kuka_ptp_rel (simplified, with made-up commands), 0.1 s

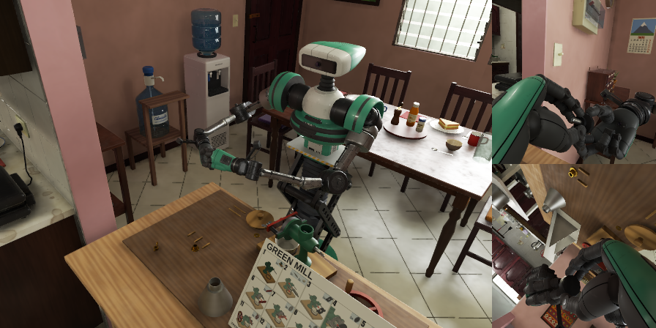R joints 10 54 -13 96 137 -55 87, 494 -205 282, 26 81 52, 30 44 -84, 25, tips 15 27 124, 24 66 125, 6 68 125, -10 41 61, -21 40 55. L joints 46 5 -39 76 94 -48 -16, 502 -178 296, -28 -81 -52, -65 56 -52, 9, tips 15 -33 124, 23 -58 125, 6 -57 125, -10 -42 61, -22 -41 55. Torso joints 348. Base. Camera 1319 762 1026, -62 -58 -52, -70 72 4

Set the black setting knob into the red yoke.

R: GRIP(9.8)
R: SET_ring({ring_x 0.0, ring_y 0.5, ring_z -1.5})
R: SET_little({little_x -0.3, little_y -0.1, little_z -1.0})
L: GRIP(0.0)
L: SET_thumb({thumb_x 0.2, thumb_y 0.9, thumb_z 0.5})
